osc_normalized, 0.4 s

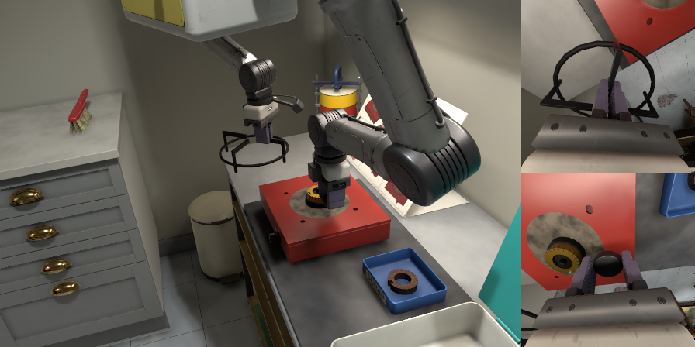R 229 -43 902, 0 0 -100, -32 -95 0, 43. L 231 230 959, 0 0 -100, -90 -44 0, 6. Base. Camera -327 -699 1460, 43 76 -49, 83 -54 -10

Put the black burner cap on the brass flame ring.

[0.136, 0.387, 0.013, 0.000, 0.000, 0.000, 0.28, 0.000, 0.000, 0.000, 0.000, 0.000, 0.000, 1.00, 0.000, 0.000, 0.000]
